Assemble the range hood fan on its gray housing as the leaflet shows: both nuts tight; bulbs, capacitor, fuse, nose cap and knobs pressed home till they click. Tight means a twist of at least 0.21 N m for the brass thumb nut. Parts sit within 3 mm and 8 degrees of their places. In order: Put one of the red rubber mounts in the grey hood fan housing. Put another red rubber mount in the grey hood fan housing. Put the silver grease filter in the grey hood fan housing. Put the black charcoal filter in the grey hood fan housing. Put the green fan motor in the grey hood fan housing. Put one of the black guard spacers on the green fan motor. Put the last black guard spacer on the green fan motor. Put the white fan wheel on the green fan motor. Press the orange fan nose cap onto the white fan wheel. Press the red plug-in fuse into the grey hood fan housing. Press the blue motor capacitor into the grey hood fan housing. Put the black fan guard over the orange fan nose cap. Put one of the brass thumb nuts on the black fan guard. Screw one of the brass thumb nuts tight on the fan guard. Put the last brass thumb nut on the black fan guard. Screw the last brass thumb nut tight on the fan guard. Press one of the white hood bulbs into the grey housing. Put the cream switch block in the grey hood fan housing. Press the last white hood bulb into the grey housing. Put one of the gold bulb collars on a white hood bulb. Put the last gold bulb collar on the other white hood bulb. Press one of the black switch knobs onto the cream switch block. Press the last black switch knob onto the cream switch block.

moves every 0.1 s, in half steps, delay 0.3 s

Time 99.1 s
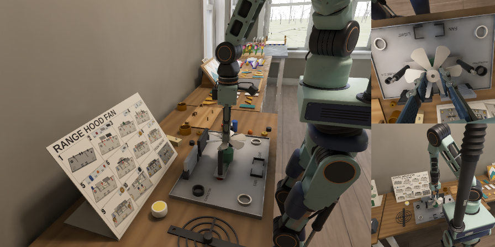C525 R530595434499600499480499402030e569447416

R500510500
R500510500
R500510500
R500510500
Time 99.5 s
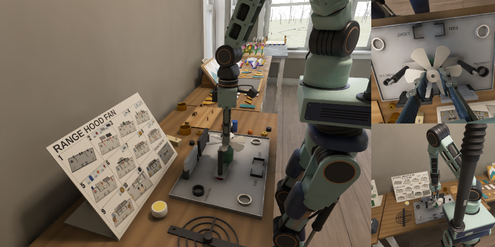C525 R530597434499600499480499402030e567449417

R500510500
R500510500
R500510500
R500508500
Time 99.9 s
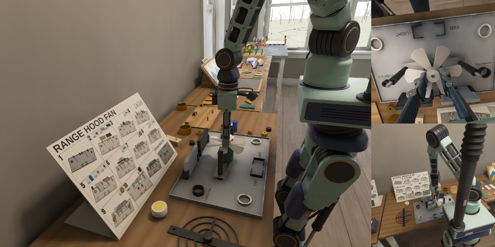C525 R530599434499600499480499402030e564450417

R500510500
R500510500
R500510500
R500508500
